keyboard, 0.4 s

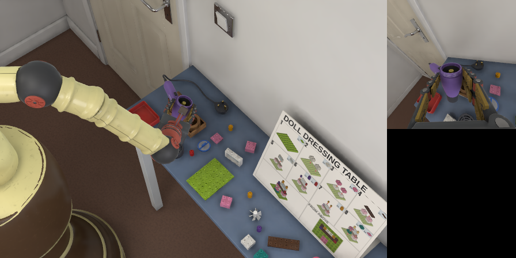R -112 1446 992, 13 50 86, 89 31 -32, 56. Base. Camera 2392, -4 85 53, 100 5 0

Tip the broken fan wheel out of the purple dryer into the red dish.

> a31 f2 s15 k4 e19 j17 x9
